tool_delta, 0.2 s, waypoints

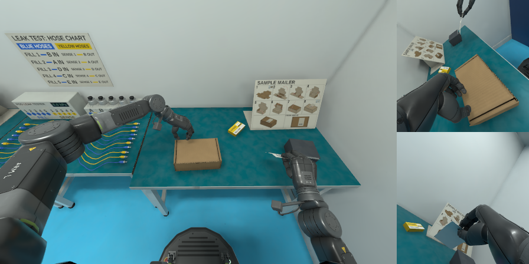R 335 481 298, 10 57 81, 5 -82 57, 0, tips 15 44 124, 21 55 125, 4 54 125, -13 49 120, -28 52 109. L -76 538 452, -4 100 0, -99 -4 -10, 29, tips 15 -25 124, 21 -69 125, 4 -69 125, -13 -70 122, -28 -72 109. Base. Head 0 47. Camera 677, 0 74 67, 100 0 0

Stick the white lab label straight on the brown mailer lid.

R559501499500503497501t500516493i499488495m501493496 L500500500500500500501t500500500i500500500m500500500r500500500l500500500 B500500500
